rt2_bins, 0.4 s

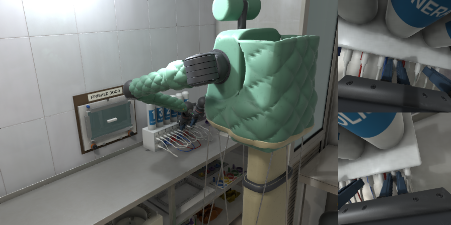R 724 -316 105, 39 20 -90, 9 -98 -17, 12. L 715 -205 109, 42 -12 -90, 8 -98 17, 12. Base. Camera -763 1078 880, 75 -59 -31, -63 -78 -4

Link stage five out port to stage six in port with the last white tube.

0 121 128 127 128 133 128 255 121 126 127 128 132 127 255 129 128 128
